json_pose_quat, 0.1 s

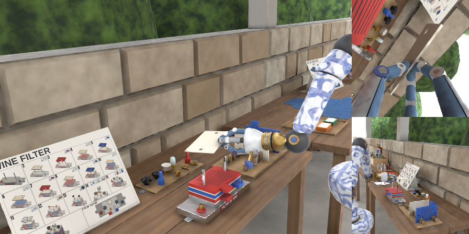R 505 370 218, 98 14 -14, 12 15 98, 0, tips 0 -9 147, 5 5 146, -6 5 145. Base. Camera -88 1308 630, 62 -73 -28, -77 -64 -5
{"arm": {"position": [0.505, 0.370, 0.218], "rotation": [0.461, 0.458, 0.601, 0.465], "gripper": 0.000, "thumb": [0.000, -0.009, 0.147], "index": [0.005, 0.005, 0.146], "middle": [-0.006, 0.005, 0.145]}, "base": [0.000, 0.000, 0.000]}

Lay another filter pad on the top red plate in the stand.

{"arm": {"position": [0.474, 0.394, 0.186], "rotation": [0.493, 0.489, 0.522, 0.495], "gripper": 0.007, "thumb": [0.001, 0.010, 0.136], "index": [-0.009, -0.010, 0.134], "middle": [0.008, -0.008, 0.134]}}
